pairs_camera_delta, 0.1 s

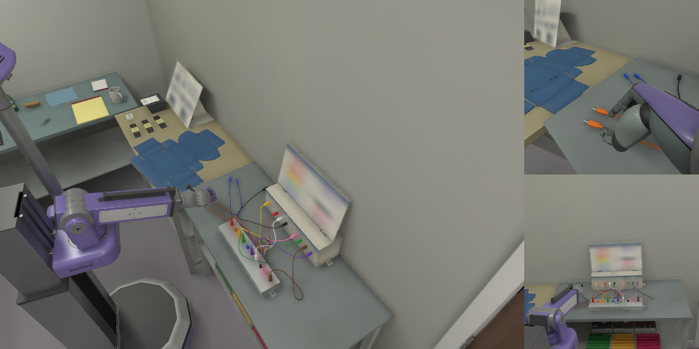R -308 118 1801, -48 39 78, 61 -49 62, 7, tips 15 29 122, 15 66 123, 7 36 87, -8 31 78, -18 32 70. Base. Camera 1392, -3 -71 -70

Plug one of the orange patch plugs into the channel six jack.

position x=-3 y=+5 z=+9 rotation rx=+0.0 ry=-0.2 rz=-0.1 grip=+1 thumb thumb_x=+0 thumb_y=+0 thumb_z=+0 index index_x=+0 index_y=+0 index_z=+0 middle middle_x=+0 middle_y=+0 middle_z=+0 ring ring_x=+0 ring_y=+0 ring_z=+0 little little_x=+0 little_y=+0 little_z=+0 | base forward=+0 left=+0 turn_left=+0.0
